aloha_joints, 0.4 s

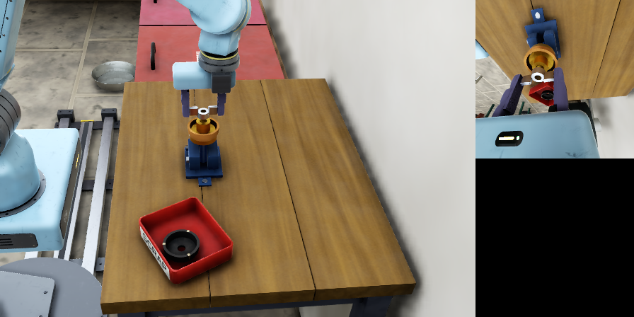R joints 6 15 -1 106 -18 70 60, 496 -51 130, -1 1 -100, 100 5 -1, 51. Torso joints 385. Camera 431 -836 666, 10 76 -64, 99 -10 4
[0.105, 0.267, -0.021, 1.850, -0.318, 1.215, 1.055, 0.70, 0.385]

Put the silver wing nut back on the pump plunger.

[0.098, 0.273, -0.034, 1.860, -0.306, 1.196, 1.115, 0.57, 0.385]
